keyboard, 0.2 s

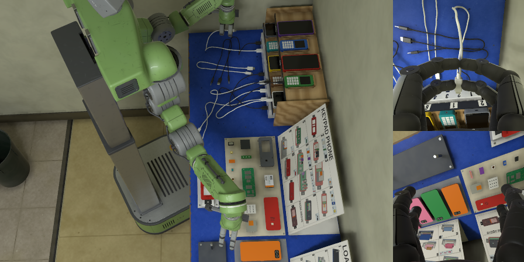R 26 1520 429, 0 100 0, 29 0 96, 126, tips 18 -74 147, 18 74 147, -18 74 147, -18 -74 147. L 36 1570 1314, -1 100 -1, 14 1 99, 0, tips 18 8 131, 18 -5 131, -18 -11 130, -18 12 130. Base. Camera 2527, -6 88 46, 100 6 0

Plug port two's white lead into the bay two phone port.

L> d37 f24 w21 q5
